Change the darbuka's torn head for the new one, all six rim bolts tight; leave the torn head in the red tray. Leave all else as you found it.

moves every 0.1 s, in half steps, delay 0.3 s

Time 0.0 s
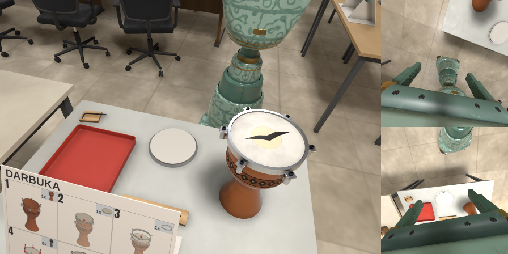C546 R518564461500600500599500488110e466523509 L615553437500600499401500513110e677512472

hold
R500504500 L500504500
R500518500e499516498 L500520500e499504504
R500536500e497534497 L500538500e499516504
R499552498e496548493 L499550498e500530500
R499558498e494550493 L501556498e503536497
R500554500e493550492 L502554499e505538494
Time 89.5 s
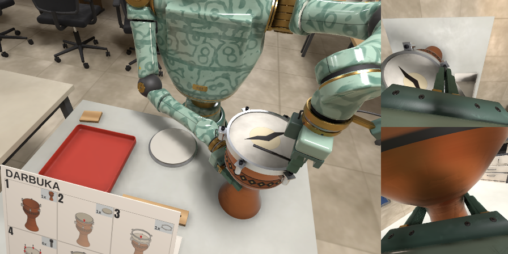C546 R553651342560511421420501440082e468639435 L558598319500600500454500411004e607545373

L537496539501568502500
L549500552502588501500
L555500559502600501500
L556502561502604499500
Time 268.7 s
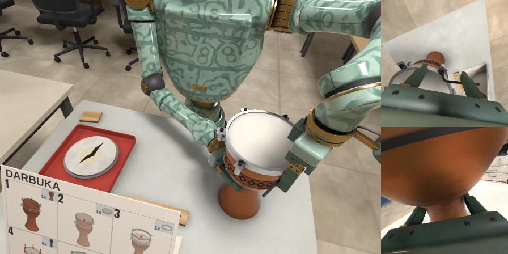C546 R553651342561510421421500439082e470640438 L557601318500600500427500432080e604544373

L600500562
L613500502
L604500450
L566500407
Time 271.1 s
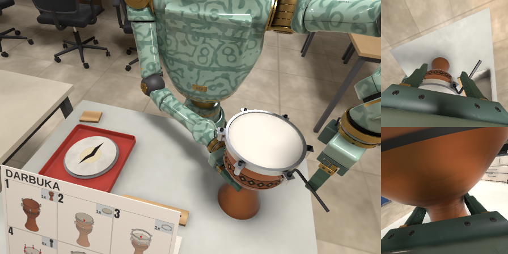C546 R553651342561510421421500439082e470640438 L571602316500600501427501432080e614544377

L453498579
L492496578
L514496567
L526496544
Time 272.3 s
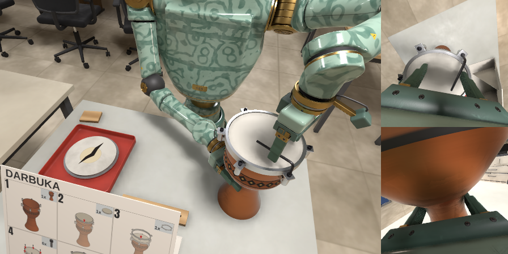C546 R553651342561510421421500439082e470640437 L557600332500600500427500432080e613539379

hold
L501500498
hold
L500498500498500501460
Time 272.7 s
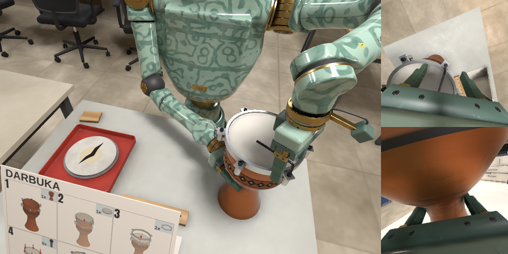C546 R553651342561510421421500439082e470640437 L556601321510599491427501432080e605539375

L501498502500500500460
L501498502500500500460
hold
hold
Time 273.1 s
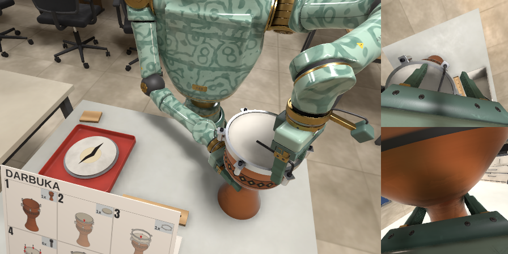C546 R553651342561510421421500439082e470640437 L557601320509599490427500432080e605539375

L501498502500500500460
L501498502500500500460
hold
hold
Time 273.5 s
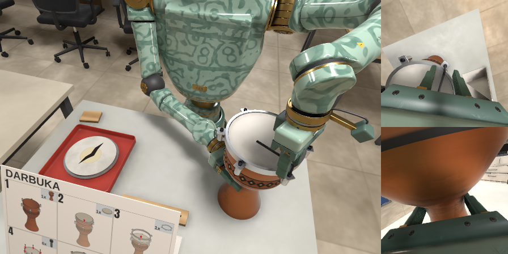C546 R553651342561510421421500439082e470640437 L557601320510599490427500432040e605539375

hold
L501500502501506502500
L502500501506536505500
L505500503513570509500
L507498502517588509500
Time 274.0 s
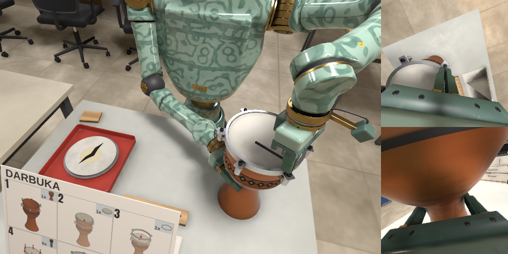C546 R553651342561510421421500439082e470640437 L557601320510599490427500432004e605539375

L507498502518590505500
L507500502511592503500e502522493
L507500502504586501500
L504500501500556500500
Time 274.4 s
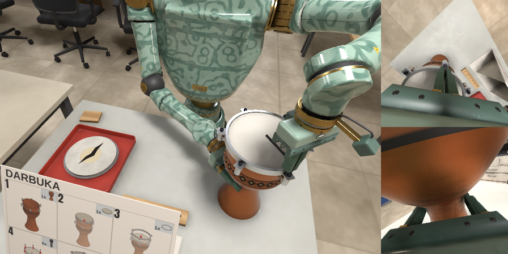C546 R553651342561511421421500439082e470640437 L558601321502600495406500467004e608544374

L502500501500524500500
hold
hold
L501500502500488500500
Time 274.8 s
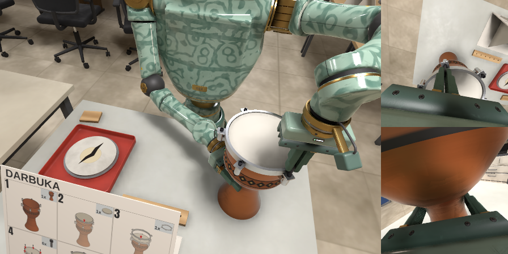C546 R553651342561511421421500439082e470640437 L559601321500600500402500520005e609548373

L499498502500474500500
L498492501500476500500
L498486501500484500500
L499486502
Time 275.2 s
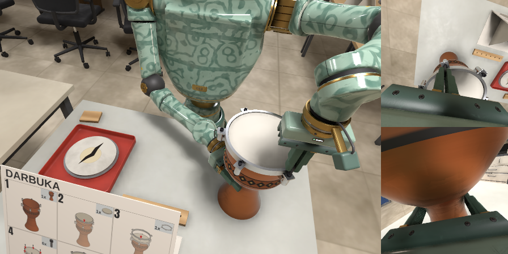C546 R553651342561510421421500439082e470640437 L559601321500600500402500519005e609548373

hold
hold
L500500500
L501498502500502500500
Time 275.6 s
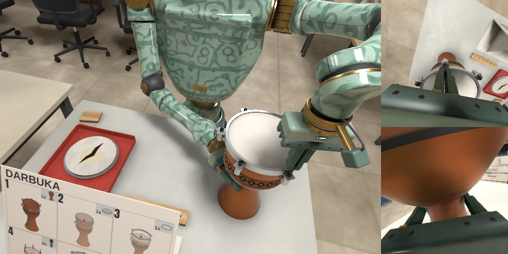C546 R553651342561510421421500439082e470640437 L558599321500600500400500506004e608546374

L503488511500520500500
L508478527500542500500
L515480556500570500500
L522490581502592499500
L527496596502604501500
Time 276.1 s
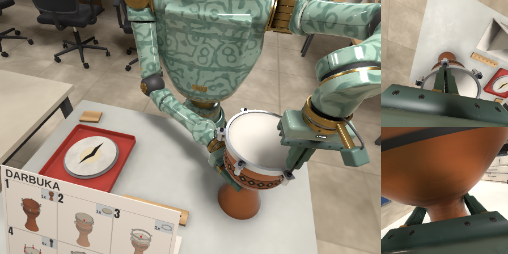C546 R553651342561510421421500439082e470640437 L559598321500600500401500512004e609546374

L528498600504608501500
L529498602502608499500
L528498600502606499500
L528498592502598499500
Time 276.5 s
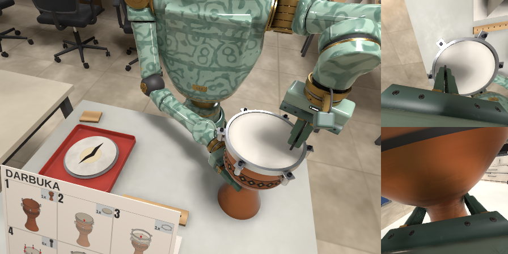C546 R553651342561510421421500439082e470640437 L563596336500600499425500566004e621549380

L523502577504586499500
L513510550504562499500
L506518525502542499500
L501514510502522499500
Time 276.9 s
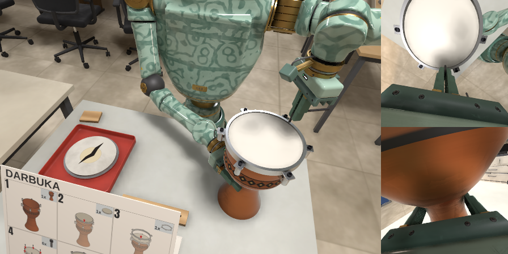C546 R553651342561510421421500439082e470640437 L569596356500600499490501599004e633554388

hold
hold
hold
L498502501
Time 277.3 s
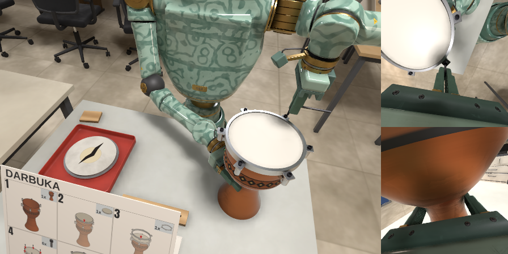C546 R553651342561510421421500439082e470640437 L571598362500600500523500597004e636557390

L496504501
L496504501
L497504503
L499504502
L501504502
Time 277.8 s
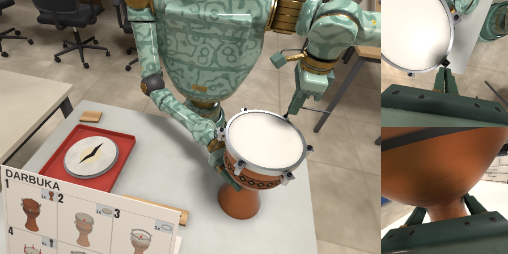C546 R553651342561510421421500439082e470640437 L570599362500600500524500597004e636557390

hold
hold
L501496502
L500492500500502500500
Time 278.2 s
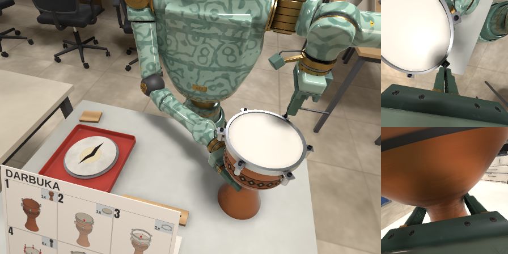C546 R553651342561510421421500439082e470640437 L570600362500600500524500597004e636557390

L500492500500518500500
L499496498500534500500
L500504500500528500500
L500510500
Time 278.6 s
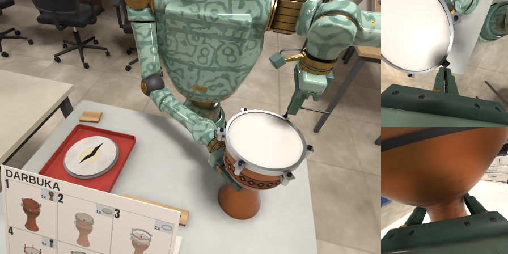C546 R553651342561510421421500439082e470640437 L570599362500600500525500597004e636557390

hold
L501504502
hold
hold
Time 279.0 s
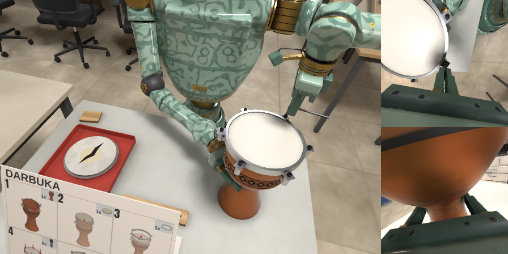C546 R553651342561510421421500439082e470640437 L570600362500600500540500592004e635558390

L501498502
L500492500500502500500
L500492500500520500500
L500496500500534500500
L498504501500526500500
L498510501
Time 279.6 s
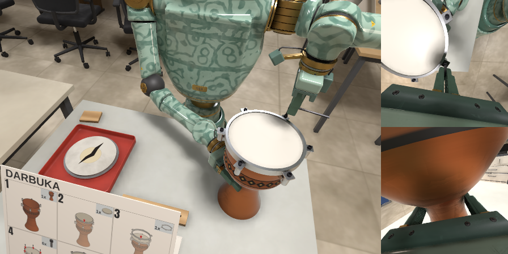C546 R553651342561510421421500439082e470640437 L570599362500600500542500591004e635558390

L500508500500502500500
hold
hold
L501498502
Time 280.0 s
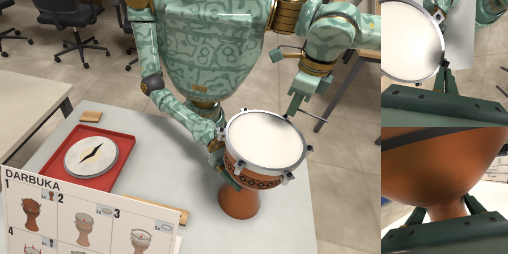C546 R553651342561510421421500439082e470640437 L570600362500600500555500584004e635559389

L501492502500502500500
L500490500500520500500
L498494501498534501500
L498504501500526500500
L500512500500510500500
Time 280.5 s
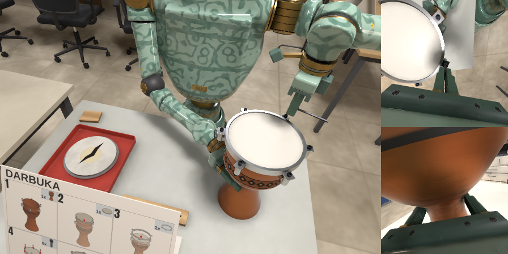C546 R553651342561510421421500439082e470640437 L570599362500600501556500583004e635559389

hold
hold
L501498502
L499492502500504500500
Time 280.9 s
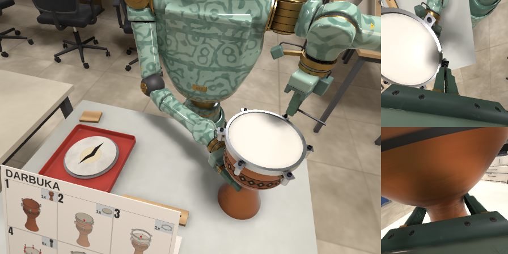C546 R553651342561510421421500439082e470640437 L570600362500600500569500573004e635560389

L498490501500520500500
L498494499500534500500
L498506499500526500500
L500512500
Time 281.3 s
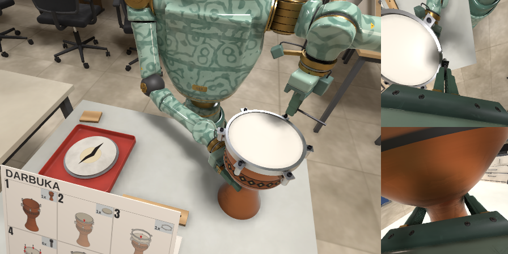C546 R553651342561510421421500439082e470640437 L570599362500600500571500571004e635560389

L501508502
hold
hold
L500496500
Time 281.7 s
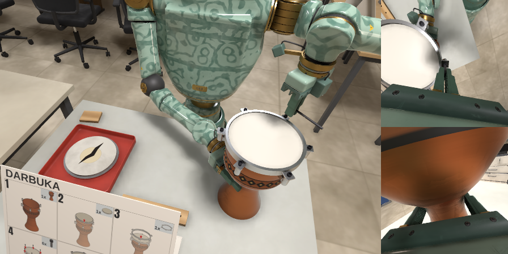C546 R553651342561510421421500439082e470640437 L569600361500600500580500560004e634561388

L500490500500504500500
L500488500500520500500
L498494501498534501500
L498506501500526500500
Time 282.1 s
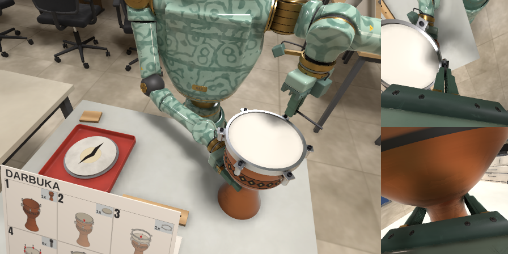C546 R553651342561510421421500439082e470640437 L569600361500600501580500559004e635561388

L498512501500510500500
hold
hold
hold
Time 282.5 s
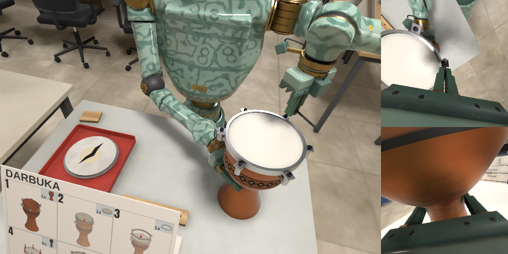C546 R553651342561510421421500439082e470640437 L569600361500600500589500545004e634562388

L501500502500500500540
L501500502500500500540
L500500500500500500540
L500498500500500500535
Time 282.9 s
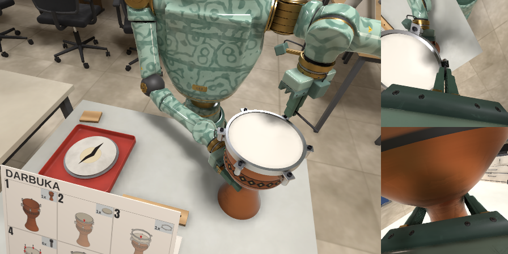C546 R553651342561510421421500439082e470640437 L569600361500600500589500545007e634562388

hold
hold
L505500482500496500500
L514502448500486500500
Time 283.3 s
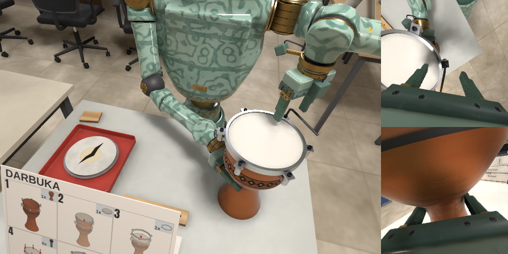C546 R553651342561510421421500439082e470640437 L569600361500600500589500545079e634562388

L512504428500478500500
L496504432498476499500
L484500446498476499500
L479498458498476501500
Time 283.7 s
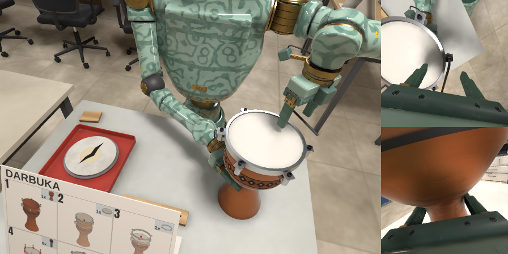C546 R553651342561510421421500439082e470640437 L571601354500600501586500550079e634563387

L475498466498476501500
L466500469498476501500
L446500479499476498500
L424500496499476498500
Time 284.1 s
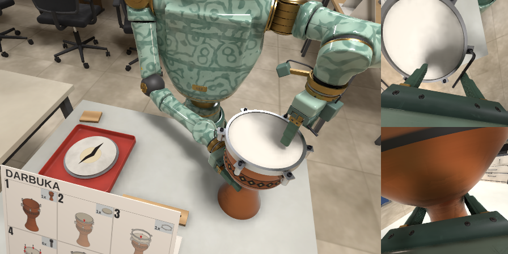C546 R553651342561510421421500439082e470640437 L568601343500600501576500564079e628563382

L416498532498476501500
L427498576498476501500
L466498608498476501500
L520498615501476502500
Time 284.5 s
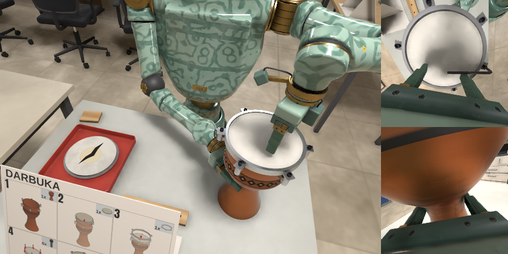C546 R553651342561510421421500439082e470640437 L555601340501600501564499577079e618560375

L569498592502476501500
L604500554502476501500
L613500508502476499500
L609500465502476499500
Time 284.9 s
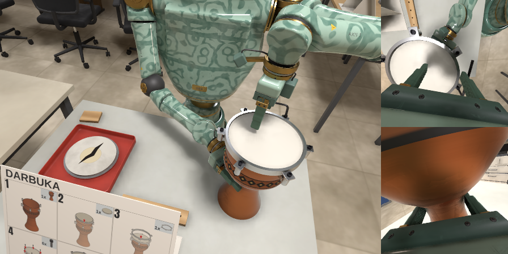C546 R553651342561510421421500439082e470640437 L552601361500600499550501587079e619556377

L584498425502478499500
L550500395501476498500
L498500388499478498500
L445502402499482498500
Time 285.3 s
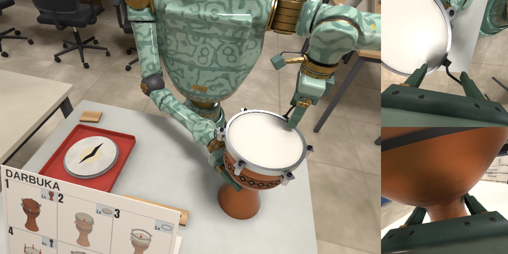C546 R553651342561511421421500439082e470640437 L573601359499600500534501594079e636559391

L406500443498488499500
L383500500
L397498560498498501500
L439498608
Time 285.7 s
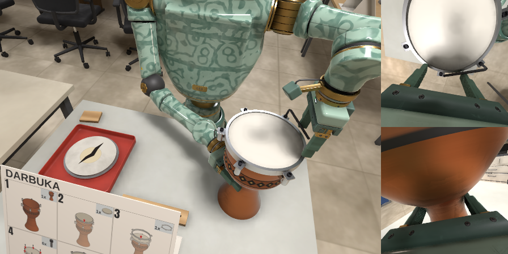C546 R553651342561510421421500439082e470640437 L569601339500600501520499598079e629559383

L496498620
L548498605
L583498569
L604500527
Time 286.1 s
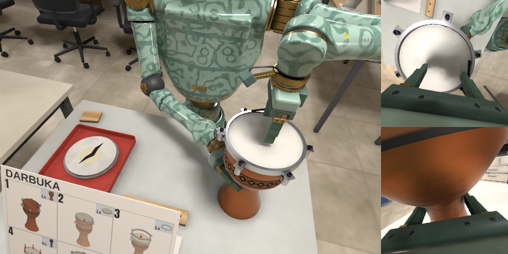C546 R553651342561510421421500439082e470640437 L552601353500600500518500598079e619555377

L602500478
L586500432
L550500402
L507500391
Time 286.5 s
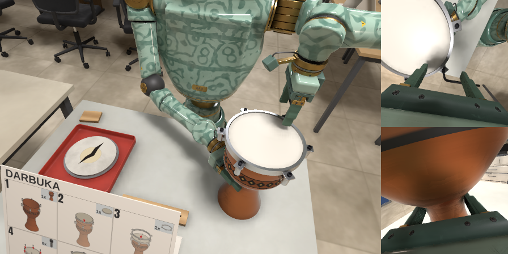C546 R553651342561510421421500439082e470640437 L572601362499600500518501598079e637558391

L457500404
L408500431
L383500485
L385500547
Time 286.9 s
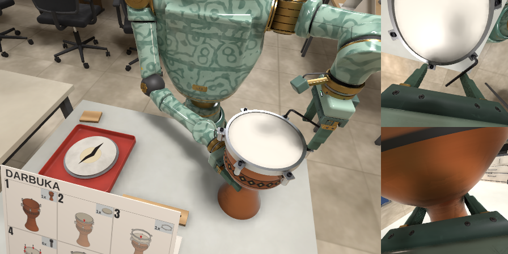C546 R553651342561510421421500439082e470640437 L574601341500600501518499598079e631559385

L422498594
L479498617
L535498611
L579498583
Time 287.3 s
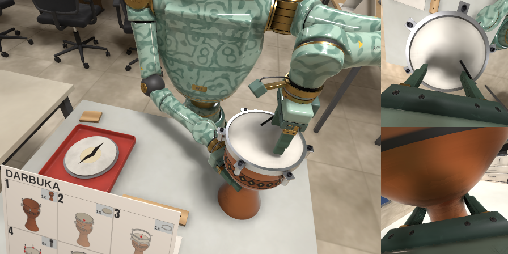C546 R553651342561510421421500439082e470640437 L554602345500600501518499598079e619556377

L601498538
L607500493
L589500448
L561500411
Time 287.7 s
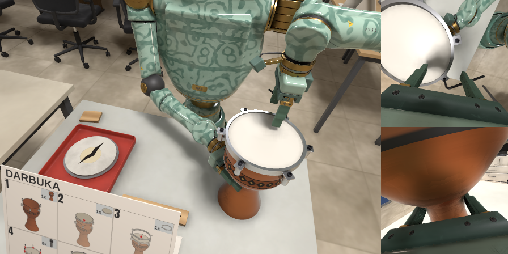C546 R553651342561510421421500439082e470640437 L563601364500600499518501598079e629555384

L518500392
L470500392
L422500421
L386500467
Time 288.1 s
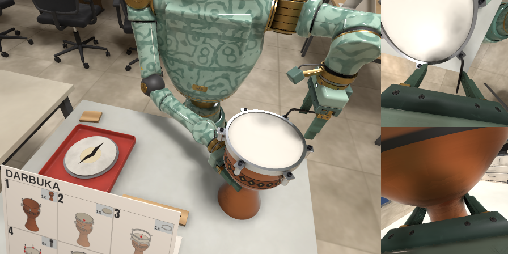C546 R553651342561511421421500439082e470640437 L578601351499600501518500598079e638559392

L383498529
L410498590
L462498618
L518498616
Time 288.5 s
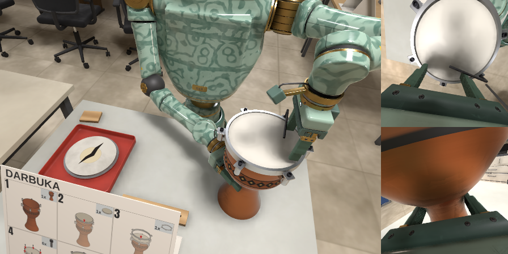C546 R553651342561510421421500439082e470640437 L558602341500600501518499598079e619556377

L563498585
L595500551
L600500512
L587500478
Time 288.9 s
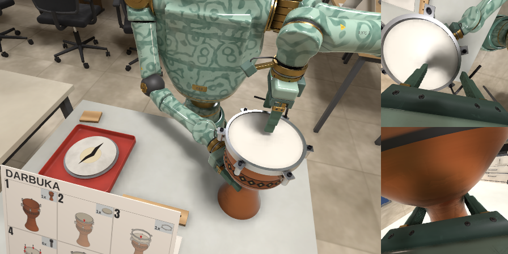C546 R553651342561510421421500439082e470640437 L556602360500600499518501598079e623554380

L562500456
L535498450
L513496454
L500494466
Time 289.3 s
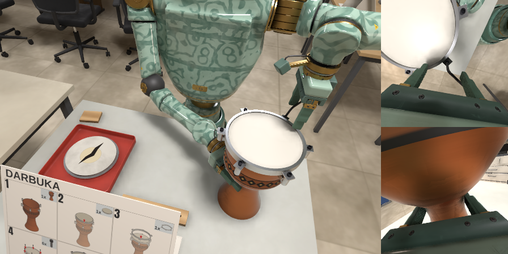C546 R553651342561510421421500439082e470640437 L575602359499600500518500598079e638559393

L494492481
L490492495
L488494510
L487496527
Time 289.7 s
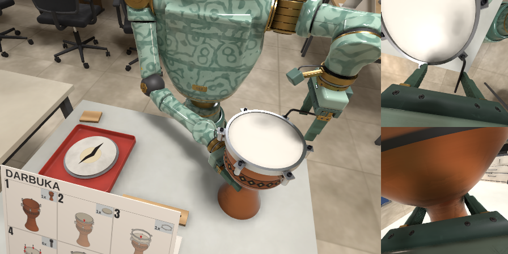C546 R553651342561510421421500439082e470640437 L577601352500600501518499598079e637559391

L484500543500500508500
L475506557504500522500
L478508551506500525500
L487504527503500516500
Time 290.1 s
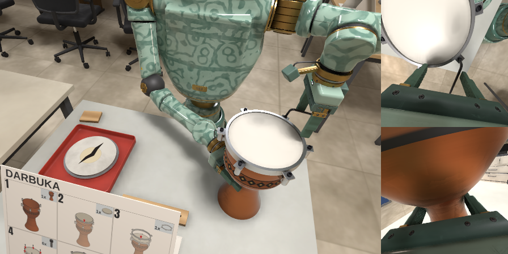C546 R553651342561510421421500439082e470640437 L574600355499600500518500598079e636558390

hold
hold
hold
L501500502500500500460
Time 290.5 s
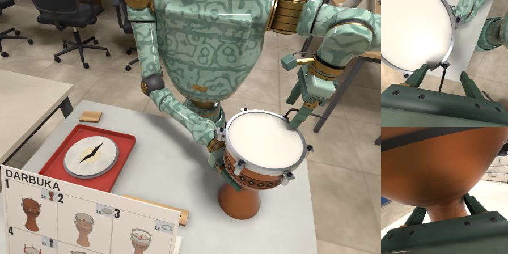C546 R553651342561510421421500439082e470640437 L571601362487599502518500598079e641561395

L501500502500500500460
L501498502500500500460
L501498502500500500460
hold
hold
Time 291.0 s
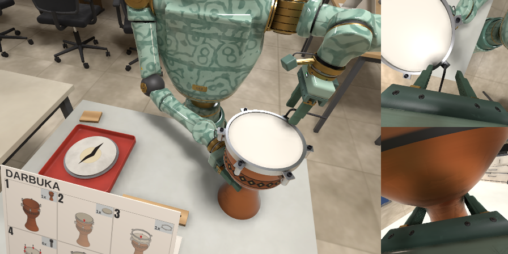C546 R553651342561510421421500439082e470640437 L571601363487599502518500598041e641561395

hold
hold
L498500501499520496500
L497500497497556490500e481486479
L494500495493582485500
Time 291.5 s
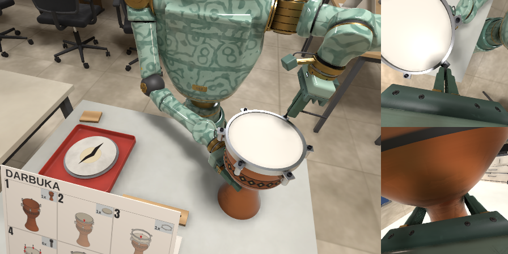C546 R553651342561510421421500439082e470640437 L571601363486599502518500598004e641561395

L493500496491592484500
L493500496490594488500
L493500498494594495500
L493500498498592501500
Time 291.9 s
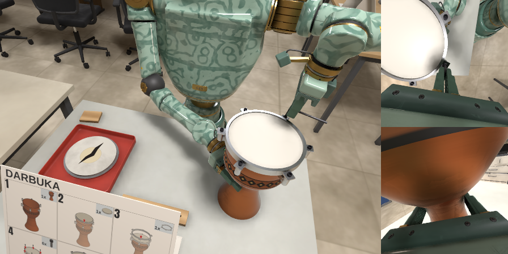C546 R553651342561510422421500439082e470640437 L570601362494600503550500587004e638559392

L491500498499592502500
L492500500499594502500
L492500500500594500500
L492500502500574500500
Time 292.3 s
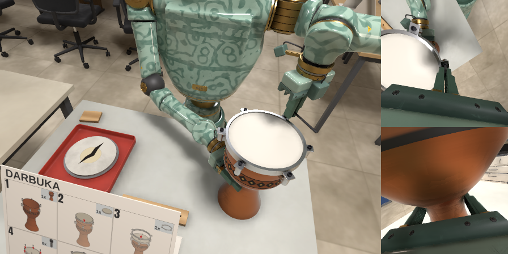C546 R553651342561510422421500439082e470640437 L569601361500600500593499537004e634560388

L496500501500538500500
hold
L499500502500504500500
hold
